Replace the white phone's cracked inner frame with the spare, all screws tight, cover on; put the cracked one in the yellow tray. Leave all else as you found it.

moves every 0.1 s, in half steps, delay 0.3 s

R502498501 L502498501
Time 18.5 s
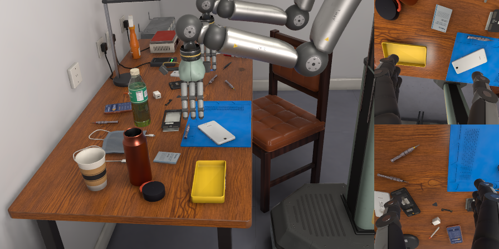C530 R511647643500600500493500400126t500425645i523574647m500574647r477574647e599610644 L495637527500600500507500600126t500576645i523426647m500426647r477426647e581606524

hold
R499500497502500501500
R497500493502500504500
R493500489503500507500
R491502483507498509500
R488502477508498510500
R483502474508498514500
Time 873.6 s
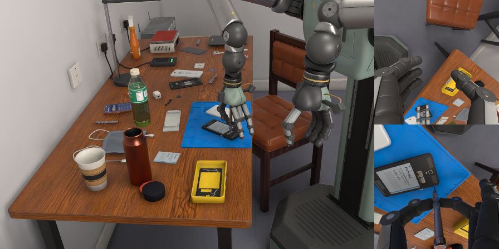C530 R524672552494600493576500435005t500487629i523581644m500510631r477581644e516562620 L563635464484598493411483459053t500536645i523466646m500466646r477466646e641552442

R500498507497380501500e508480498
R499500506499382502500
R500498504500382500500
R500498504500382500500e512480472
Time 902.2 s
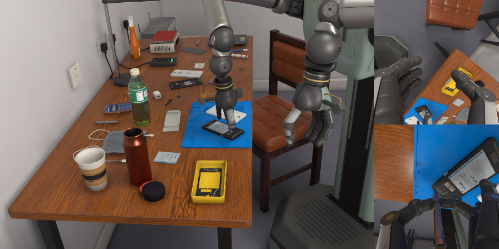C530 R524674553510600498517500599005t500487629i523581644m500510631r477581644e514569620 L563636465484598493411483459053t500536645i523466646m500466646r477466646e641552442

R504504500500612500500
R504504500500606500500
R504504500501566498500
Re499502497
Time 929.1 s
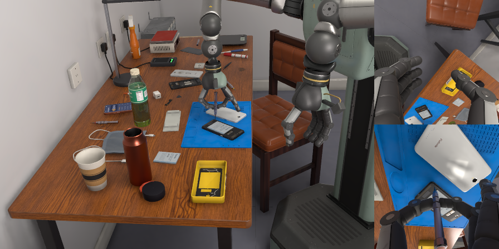C530 R513674586499599488599500487005t500487629i523581644m500510631r477581644e520577663 L563635465484598493411483459053t500536645i523466646m500466646r477466646e641552442

R499502497501612498500
R501502498500570500500
R502502501500526500500
hold
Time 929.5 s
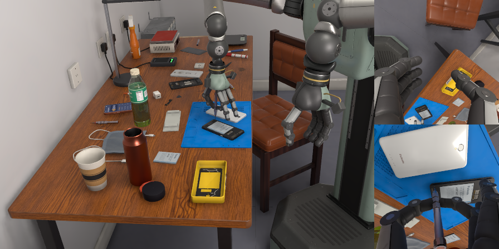C530 R513674586490599493554499416005t500487629i523581644m500510631r477581644e518578659 L563635465484598493411483459053t500536645i523466646m500466646r477466646e641552442

hold
R500502500500548500500
R499502497503598499500e487478455
R498502499503616499500e488472446
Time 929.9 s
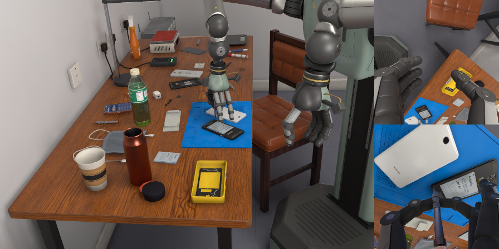C530 R513674586489599494544499410005t500487629i523581644m500510631r477581644e518578658 L563635465484598493411483459053t500536645i523466646m500466646r477466646e641552442

R497502501502618501500e491474453
R498502503500618500500e494482459
R496502502500614500500
R498502503500590500500
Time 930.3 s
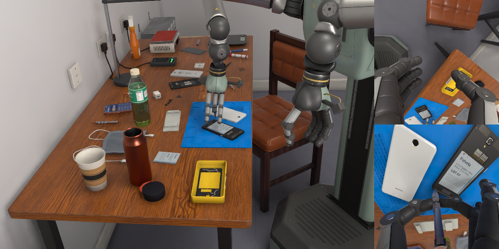C530 R512674585489599505457500410005t500487629i523581644m500510631r477581644e515573649 L563636464484598493411483458053t500536645i523466646m500466646r477466646e641552442

R501502503500564500500
R501502503500552500500
R501502503500550500500e496524495
R501502503500542500500e494546506
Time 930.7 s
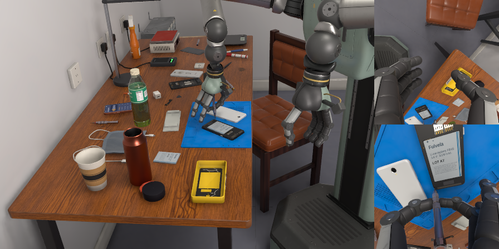C530 R511674586494599510412500452005t500487629i523581644m500510631r477581644e514574646 L563636465484598493411483459053t500536645i523466646m500466646r477466646e641552442

R501502503500522500500
R501502503500506500500
hold
hold
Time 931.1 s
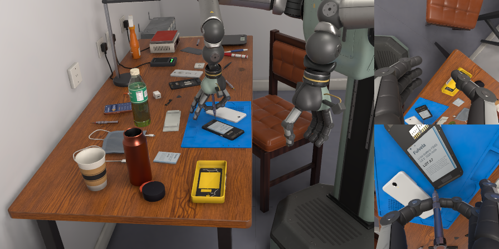C530 R511674586497599511403500474005t500487629i523581644m500510631r477581644e514579647 L563636465484598493411483459053t500536645i523466646m500466646r477466646e641552442

R502494501
R501486503500490500500
R502488501500450500500e505464496
R504494498500406500500e505464496
